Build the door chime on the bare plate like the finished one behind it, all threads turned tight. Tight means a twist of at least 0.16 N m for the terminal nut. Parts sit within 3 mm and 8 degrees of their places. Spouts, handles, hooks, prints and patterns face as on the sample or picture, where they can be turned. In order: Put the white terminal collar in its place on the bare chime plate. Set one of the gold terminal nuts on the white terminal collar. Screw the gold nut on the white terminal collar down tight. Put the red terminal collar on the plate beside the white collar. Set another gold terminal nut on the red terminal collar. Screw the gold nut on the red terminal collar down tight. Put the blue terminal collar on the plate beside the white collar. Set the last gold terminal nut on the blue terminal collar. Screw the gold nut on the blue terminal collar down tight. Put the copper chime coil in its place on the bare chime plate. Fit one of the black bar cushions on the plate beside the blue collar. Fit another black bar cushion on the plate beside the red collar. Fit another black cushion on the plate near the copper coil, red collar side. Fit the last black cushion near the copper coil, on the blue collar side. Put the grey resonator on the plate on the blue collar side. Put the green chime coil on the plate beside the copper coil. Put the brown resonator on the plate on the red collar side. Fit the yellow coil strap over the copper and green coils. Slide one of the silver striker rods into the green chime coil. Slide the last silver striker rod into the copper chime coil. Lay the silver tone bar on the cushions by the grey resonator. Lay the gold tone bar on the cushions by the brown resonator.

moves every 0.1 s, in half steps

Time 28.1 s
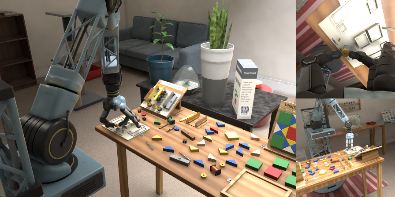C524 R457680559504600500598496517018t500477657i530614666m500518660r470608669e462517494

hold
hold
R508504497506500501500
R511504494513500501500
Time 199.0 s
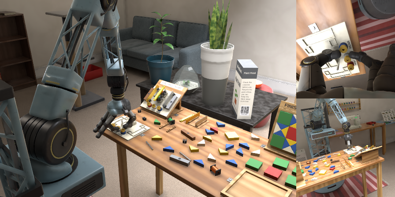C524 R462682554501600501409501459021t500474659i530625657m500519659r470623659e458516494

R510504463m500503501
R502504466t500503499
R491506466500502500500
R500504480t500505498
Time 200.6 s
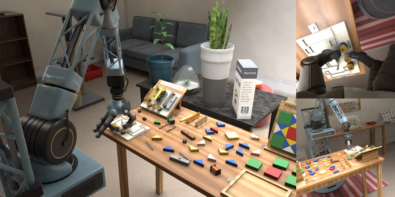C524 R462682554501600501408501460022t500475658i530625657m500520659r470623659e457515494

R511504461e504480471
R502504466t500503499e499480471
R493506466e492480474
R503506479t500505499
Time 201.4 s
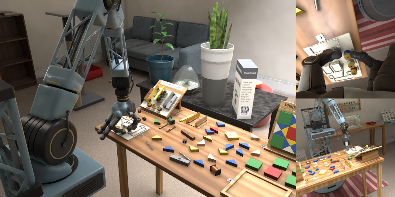C524 R468682550500600500408500460023t500478657i530625657m500524661r470623659e461515492

R493502521
R491504520m500496498
R489504519500502500500t500499500m500495498
R486502516m500494498
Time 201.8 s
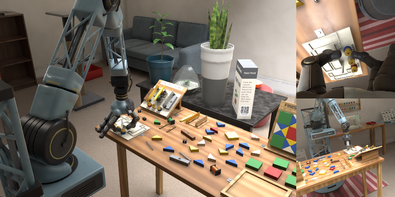C524 R466682554500600500408500460026t500476657i530625657m500525661r470623659e460516494

R485504504m500494498
R487502490m500495499
R496502483m500499500
R505502485m500502501
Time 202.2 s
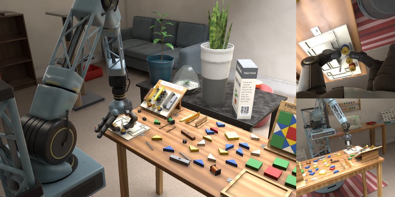C524 R464682553500600500408500461020t500476658i530625657m500520659r470623659e459516494

R505502489
hold
hold
hold
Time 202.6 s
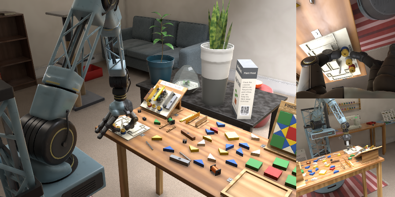C524 R465682552500600500408500461022t500476658i530625657m500522660r470623659e459515493

R502502501498480505500t500498500m500502500
R502502501495460511500
R503506499491456516500
R501510498491464516500
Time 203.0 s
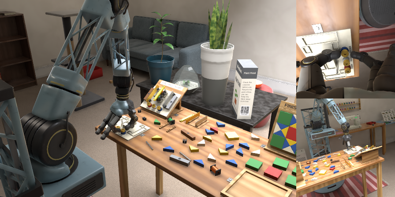C524 R465682551495600496418493443026t500474658i530625657m500523660r470623659e468518492

R499508502493480510500
Rt500503500m500498500r500502498
Rt500506500m500495500
hold
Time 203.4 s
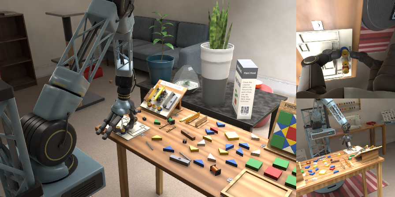C524 R464683552491599492424488436022t500476658i530625657m500522660r470623659e473520492

Rt500499500m500495500r500502498
Rt500498500m500495500
Rt500502499i500499501m500495498r500502498
Rt500511495i500494505m500486492r500499501
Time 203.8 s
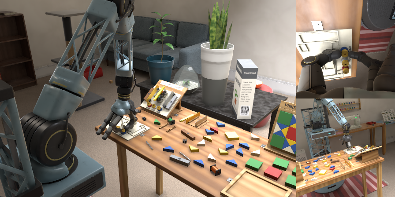C524 R464683551491599492424488436017t500477658i530624657m500517660r470622660e473520492

Rt500518490i500493506m500477484r500496503
Rt500518489i500492506m500474482r500493506
Rt500519489i500492506m500473483r500492506
Ri500492506r500492506
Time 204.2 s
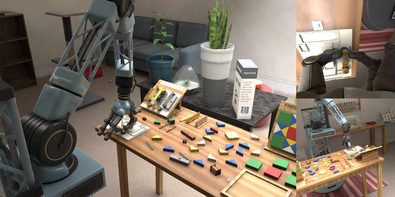C524 R465683552490599492424488436014t500479657i530614665m500516659r470614666e473521492

Ri500492505r500492505
Ri500492505r500493505
Ri500492505r500494504
R499504497501506498500i500492505r500495503
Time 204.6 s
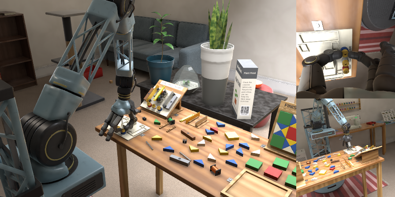C524 R465683552490599492424488436013t500479657i530606670m500516659r470607671e473521492

R499506497501516498500i500492505r500499500
R499506497501524498500i500493504r500499500
R499506497500528500500r500498501e480484491
R499506497500530500500i500498501r500495502
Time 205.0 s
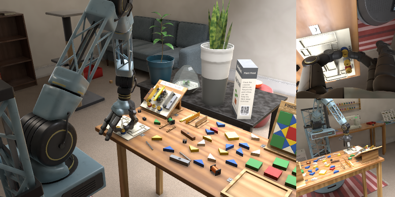C524 R465683552490599494416488447013t500479657i530598676m500516659r470604672e471520492

R499506497500530500500
R499506497501530498500i500499500r500496502
R499506497501530498500r500495502
R499506497500530500500
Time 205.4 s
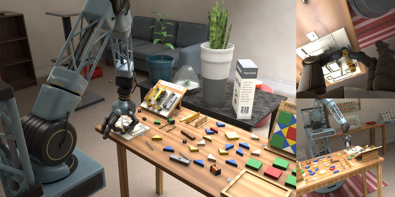C524 R464683552489599496406488467013t500479657i530596676m500516659r470597675e469519492

R499506497500530500500i500498500
R499506497500532500500
R498506499501532498500
R498506499501530498500
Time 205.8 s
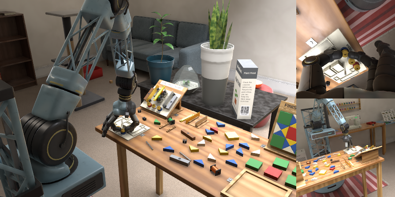C524 R464683552488599499402488487014t500479657i530594676m500516659r470595676e468518492

R498506499501530498500
R498506499500526500500
R498506499500520500500
R498506499500514500500
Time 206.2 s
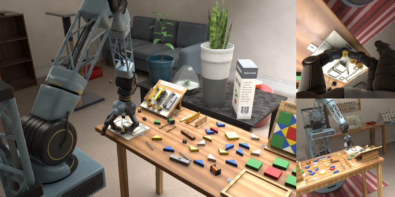C524 R464683552487599500401487502014t500479657i530594676m500516659r470595676e466518492

R498506499501512498500
R498506499501512498500
R500502500500498500500
hold
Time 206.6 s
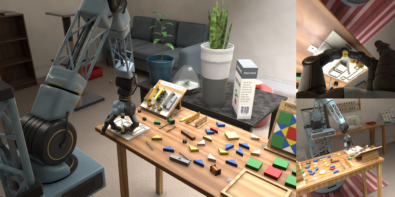C524 R464683552487599501401487503013t500479657i530594676m500516659r470595676e466517492

hold
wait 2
Rt500510495m500484492
R500500500t500501500m500498500
Rt500499500m500500501
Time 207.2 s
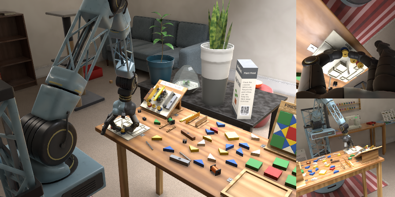C524 R464683552487599501401487503014t500479658i530594676m500516659r470595676e467517492

Rm500501500
Rt500499499
Rm500501499
Rt500496499i500502499m500505499r500502499
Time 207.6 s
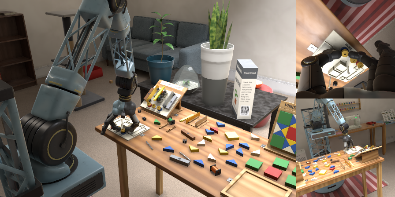C524 R464682552487599501401487503018t500477658i530594676m500518659r470595676e466517492

R500502500500496500500t500495500i500516492m500507500r500515492
R500502500500478500500i500520489r500517491
R500504500500460500500t500499501m500503501r500516490
R502504501500450500500i500516489m500500501r500515489
